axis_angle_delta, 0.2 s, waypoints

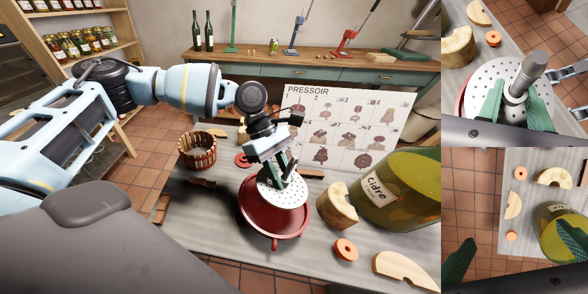R 461 -281 352, 0 0 -100, 77 64 0, 110. L 459 7 173, -29 -65 -70, -91 42 0, 29. Base. Head 30 45. Camera 214 41 483, 61 35 -71, 50 -87 0

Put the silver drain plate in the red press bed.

right position: 0.0 0.0 0.0
left position: 0.0 0.0 -4.2; rotation: 0.48 -0.75 0.45 0.1; gripper: 0.0
base: 0.0 0.0 0.0
